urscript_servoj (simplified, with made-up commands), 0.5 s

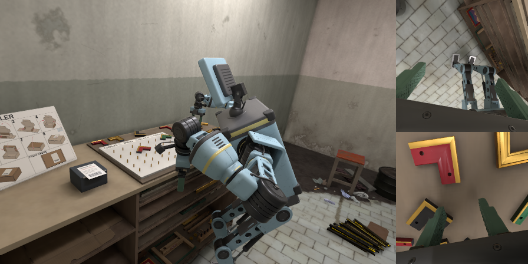R joints 120 108 -77 112 -85 100 123, 303 -581 944, 0 1 -100, -88 47 0, 52. L joints 132 84 -72 118 -62 105 -138, 371 382 1043, 1 -26 -97, 0 -97 26, 110. Torso joints 355. Base. Camera 367 1129 1486, -5 -94 -34, -99 1 11
right: servoj([2.0872, 1.8808, -1.3500, 1.9567, -1.4822, 1.7518, 2.1484])
right: rq_move(134)
left: servoj([2.3030, 1.4659, -1.2557, 2.0561, -1.0871, 1.8338, -2.4142])
left: rq_move(0)
set_torso([0.355])
set_base([0.000, 0.000, 0.0000])

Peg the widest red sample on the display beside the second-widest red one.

right: servoj([2.0957, 1.9246, -1.3887, 1.8007, -1.5255, 1.7378, 2.0488])
left: servoj([2.3033, 1.4657, -1.2554, 2.0553, -1.0871, 1.8347, -2.4145])
set_base([0.000, 0.000, 0.0002])
